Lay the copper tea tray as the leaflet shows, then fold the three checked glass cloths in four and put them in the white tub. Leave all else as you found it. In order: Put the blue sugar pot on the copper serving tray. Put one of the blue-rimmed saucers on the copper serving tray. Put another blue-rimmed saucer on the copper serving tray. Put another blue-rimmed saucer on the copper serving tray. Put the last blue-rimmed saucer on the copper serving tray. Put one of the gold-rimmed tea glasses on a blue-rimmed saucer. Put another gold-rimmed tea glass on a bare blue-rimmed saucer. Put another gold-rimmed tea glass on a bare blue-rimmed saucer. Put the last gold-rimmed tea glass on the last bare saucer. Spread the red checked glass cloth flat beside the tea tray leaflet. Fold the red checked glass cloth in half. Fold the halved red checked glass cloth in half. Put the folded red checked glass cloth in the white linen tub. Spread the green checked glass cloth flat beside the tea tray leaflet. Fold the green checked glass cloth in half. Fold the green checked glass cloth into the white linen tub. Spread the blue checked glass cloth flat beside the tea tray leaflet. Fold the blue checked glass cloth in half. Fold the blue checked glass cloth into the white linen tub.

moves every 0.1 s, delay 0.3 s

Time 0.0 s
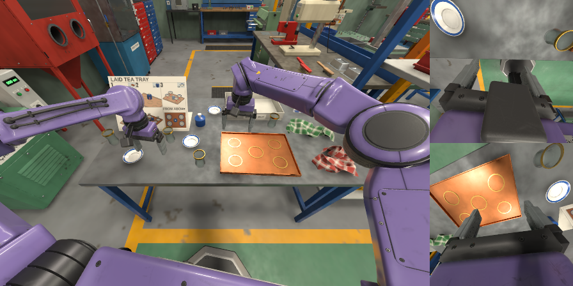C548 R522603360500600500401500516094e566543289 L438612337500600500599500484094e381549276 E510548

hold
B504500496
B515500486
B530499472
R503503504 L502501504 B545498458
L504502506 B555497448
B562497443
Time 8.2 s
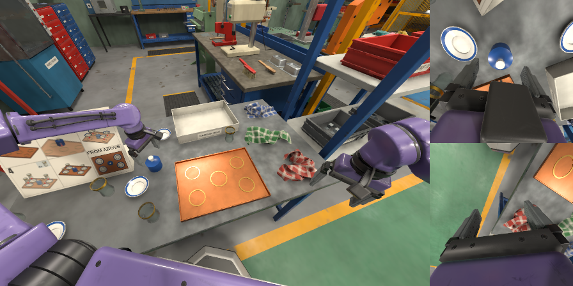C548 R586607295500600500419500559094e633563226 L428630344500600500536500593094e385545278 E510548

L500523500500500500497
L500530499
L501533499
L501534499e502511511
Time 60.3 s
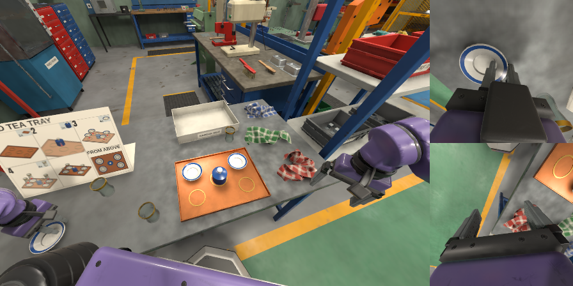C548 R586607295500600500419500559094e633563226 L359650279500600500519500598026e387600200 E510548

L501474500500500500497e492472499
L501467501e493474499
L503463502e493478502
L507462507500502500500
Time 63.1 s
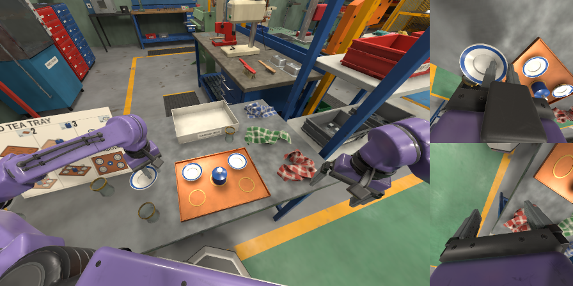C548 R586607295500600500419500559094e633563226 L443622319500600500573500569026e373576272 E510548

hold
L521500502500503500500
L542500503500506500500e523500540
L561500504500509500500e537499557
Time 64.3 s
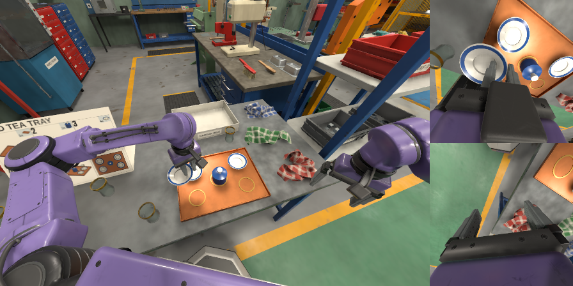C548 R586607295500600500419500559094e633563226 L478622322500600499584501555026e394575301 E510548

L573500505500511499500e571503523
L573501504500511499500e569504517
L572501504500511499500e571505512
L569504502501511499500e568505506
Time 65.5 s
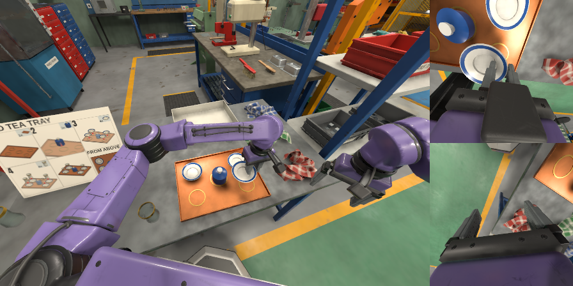C548 R586606295500600500419500559094e633562226 L537626324500600500596500527026e452577316 E510548

L503531500
L501525501
L500519500
hold
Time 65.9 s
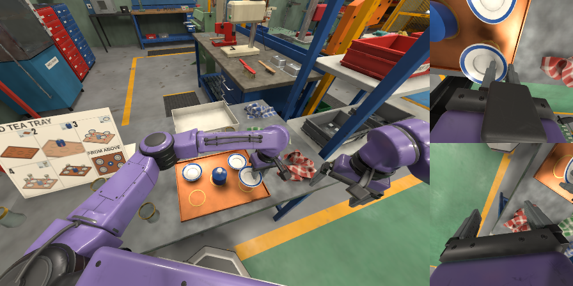C548 R586607295500600500419500559094e633563226 L543634324499600499597501524026e460583314 E510548

L500506499
hold
hold
hold
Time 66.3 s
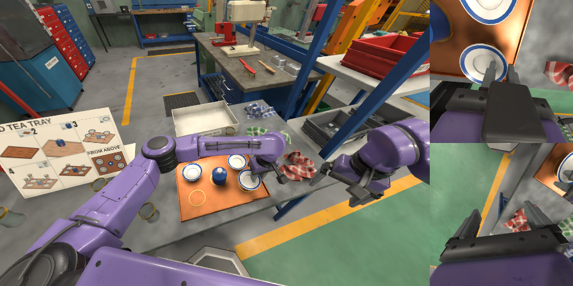C548 R586607295500600500419500559094e633563226 L544641324500600500597500524026e460586314 E510548

hold
L499502500
L499506500
L498511500e497508500
L497514500e497510500
L497515500e497513499
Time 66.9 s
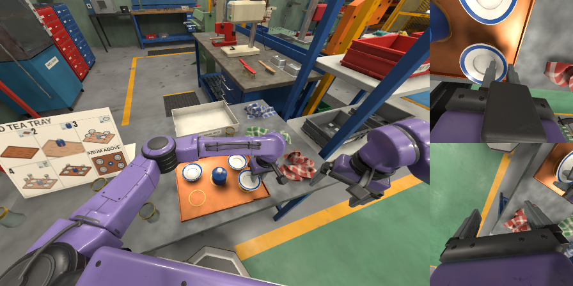C548 R586607295500600500419500559094e633563226 L544642324500600500597500524026e460587314 E510548

L498514500e498509499
L499512500e499509498
L499510500e499506499
L499508500
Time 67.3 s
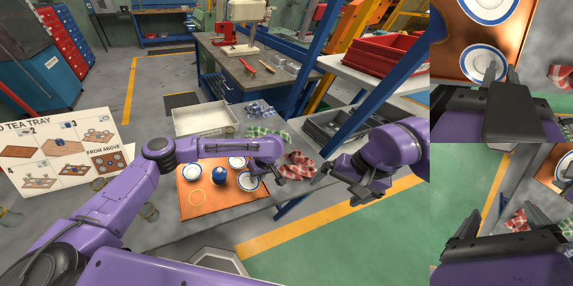C548 R586606295500600500419500559094e633562226 L543644324500600500597500524026e460588314 E510548

L500506500
hold
hold
L500500499
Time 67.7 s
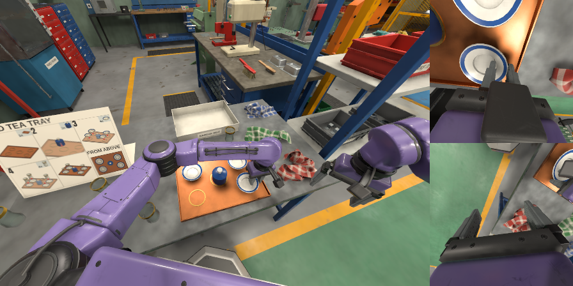C548 R586607295500600500419500559094e633563226 L543648324500600500597500524026e460591313 E510548

hold
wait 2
L500500500500500499514
hold
hold
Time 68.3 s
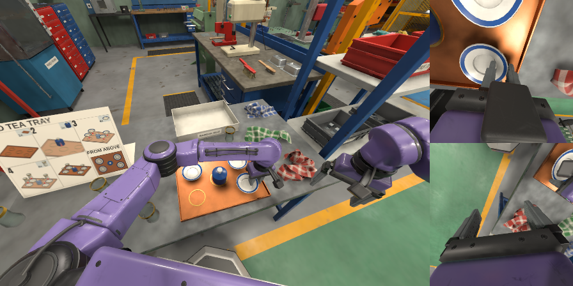C548 R586606295500600500419500559094e633562226 L543649324499600500597501524026e460591313 E510548

L500500500500500500500
hold
hold
hold
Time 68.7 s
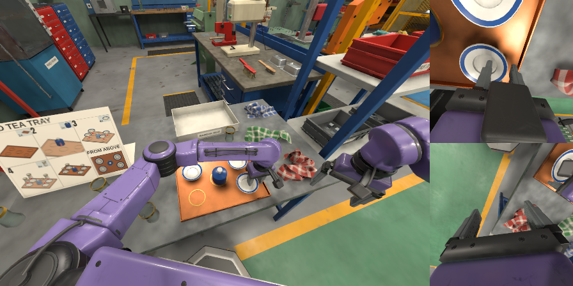C548 R586606295500600500419500559094e633562226 L543649324500600500597500524040e459591313 E510548

L499495500
L499489500
L499478500
L500469500e499482503
L499461500e499479503
L497456500500500500503e498478503
L490454500e491476504
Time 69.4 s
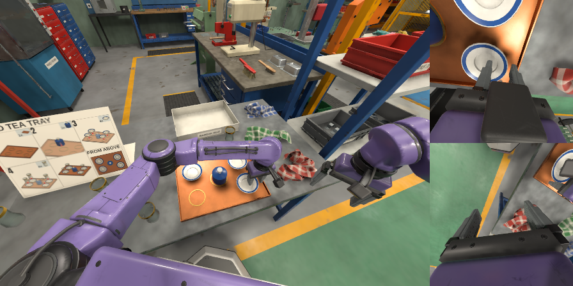C548 R586606295500600500419500559094e633562226 L543647324500600500597500524040e459589314 E510548

Re500500500 L481454499e482473506
L468455499e469472507
L456457499e459475508
Re500502500 L446461500e448476506
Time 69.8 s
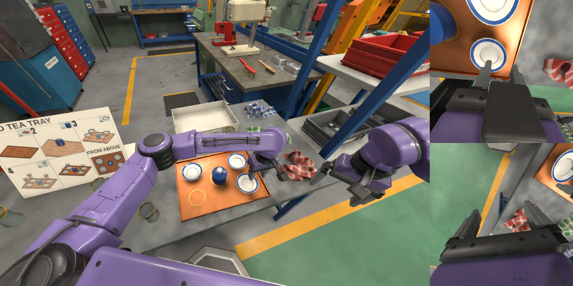C548 R586607295500600500419500559094e633563226 L542635324500600500597500524043e458583315 E510548

L439467501500501501500e442480503
L433476503500502501500e436486499
L430483505500503501500e433492495
L428490507499504501500e432499491
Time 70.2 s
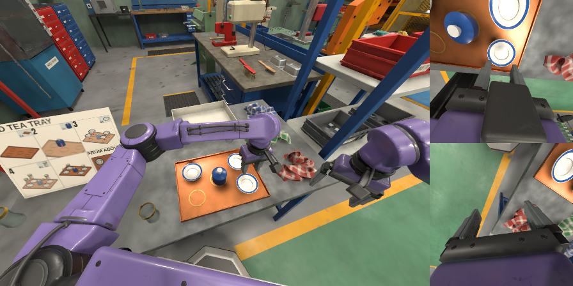C548 R586608295500600500419500559094e633563226 L531623324501600500597499524043e448576317 E510548

L427494508499505501500e434503487
L429497508499505501500e436506483
L434498507500505501500e440506480
L445499506e452505481
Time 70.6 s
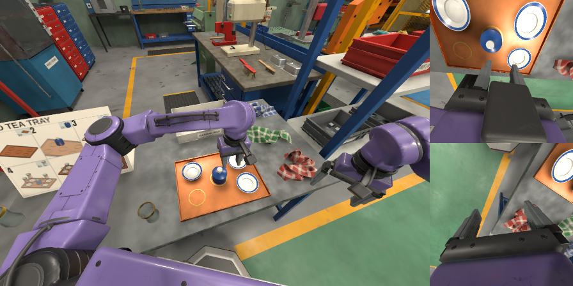C548 R586606295500600500419500559094e633563226 L511615325501600501598499522043e428572316 E510548

L459500505
L474500503499502501500
hold
hold
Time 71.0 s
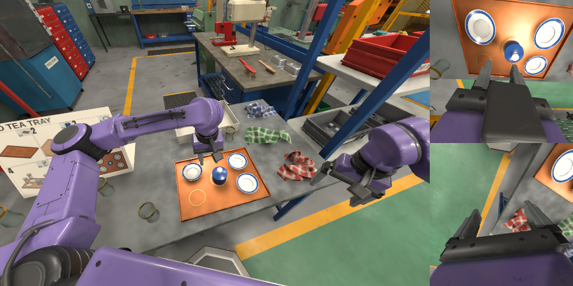C548 R586607295500600500419500559094e633563226 L492614327501600501599499517043e410574311 E510548

hold
hold
E502500
E515497
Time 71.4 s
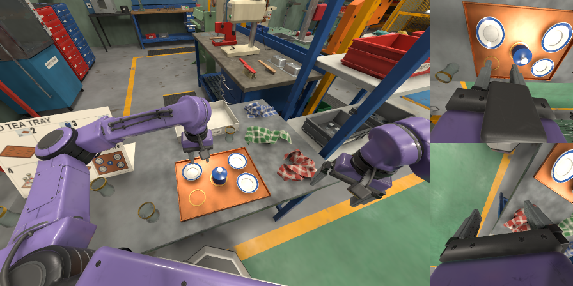C548 R586606295500600500419500559094e633563226 L485614328500600500599500515043e405574308 E510548

E540493
E573488
E606482
E634477
E653474
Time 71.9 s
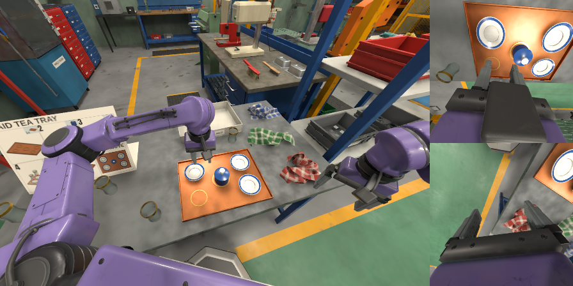C548 R589607291500600500422500562094e633563220 L490614328500600500599500510043e409574313 E512547

E661473
E658473
E645476
E621479
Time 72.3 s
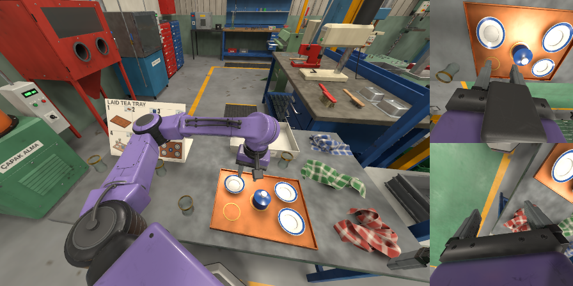C543 R607608242500600500460500591094e613564159 L536616321500600500593500463043e457576345 E540543

E589485
E553491
hold
hold
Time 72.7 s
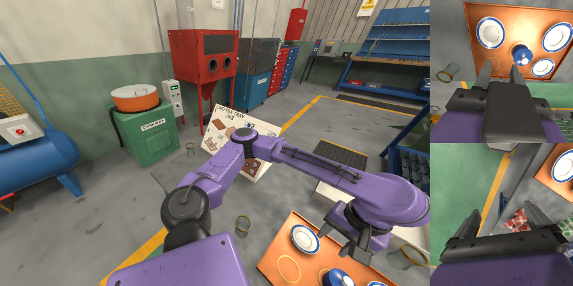C537 R595611177500600500520500598094e552567106 L583618282500600500555500416043e532578347 E575537

hold
hold
hold
hold
